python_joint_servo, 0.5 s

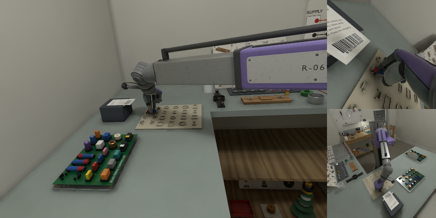R joints 18 84 255 -34 -68 69, 781 -338 25, 0 0 -100, 19 -98 0, 9, tips 15 38 122, 24 63 122, 7 62 123, -8 29 69, -16 30 60. Torso joints 649. Base. Camera 380 432 376, 37 -85 -38, -93 -36 -10
arm.servo_j([0.323, 1.472, 0.255, -0.599, -1.188, 1.204])
arm.gripper.move(0.009)
arm.move_thumb(0.015, 0.038, 0.122)
arm.move_index(0.024, 0.063, 0.122)
arm.move_middle(0.007, 0.062, 0.123)
arm.move_ring(-0.008, 0.029, 0.069)
arm.move_little(-0.016, 0.030, 0.060)
torso.move(0.649)
base.move(0.000, 0.000, 0.000)

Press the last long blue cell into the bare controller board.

arm.servo_j([0.219, 1.512, 0.238, -0.614, -1.277, 1.266])
arm.gripper.move(0.000)
arm.move_thumb(0.017, 0.053, 0.117)
arm.move_index(0.023, 0.059, 0.122)
arm.move_middle(0.006, 0.054, 0.120)
arm.move_ring(-0.008, 0.028, 0.065)
arm.move_little(-0.016, 0.031, 0.058)
